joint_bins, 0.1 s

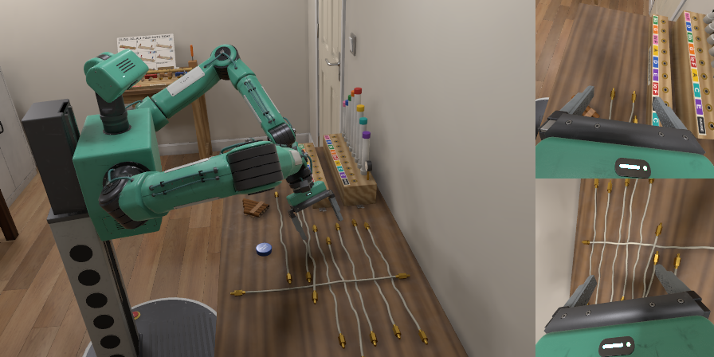R joints 120 36 -128 113 81 -81 -21, 584 -260 153, 28 -40 -87, -96 -14 -25, 110. L joints 118 11 -125 100 97 -96 -25, 573 140 170, 14 63 -76, 98 -22 0, 110. Torso joints 527. Base. Camera 234 -1280 921, 17 86 -49, 97 -23 -6

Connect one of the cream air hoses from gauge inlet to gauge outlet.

127 124 128 127 141 116 136 255 128 128 128 128 128 128 128 255 128 128 128 128
